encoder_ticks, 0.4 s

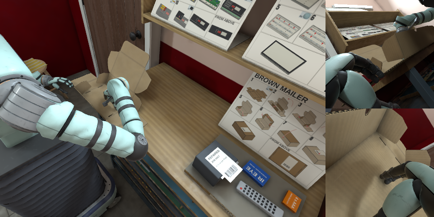R joints 40 41 -53 117 81 -72 -1, 355 -37 863, 8 2 -100, 5 100 2, 81, tips 13 -9 103, 18 89 104, 3 90 105. L joints -29 27 5 103 151 -75 -81, 250 251 826, 40 -71 -59, -45 41 -79, 48, tips 13 -9 105, 18 -69 105, 4 -70 105. Torso joints 278. Base. Camera 46 -661 1536, 52 45 -72, 71 -70 7
2499,2515,1448,3382,2969,1231,2040,81,13,-9,103,18,89,104,3,90,105,1719,2359,2109,3223,3770,1199,1124,48,13,-9,105,18,-69,105,4,-70,105,278,0,0,2048

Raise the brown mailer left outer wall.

2496,2510,1442,3373,2964,1230,2038,71,16,-6,103,18,89,104,4,86,107,1814,2206,2213,3007,3896,923,1046,48,13,-9,105,18,-70,106,4,-70,105,277,0,0,2048
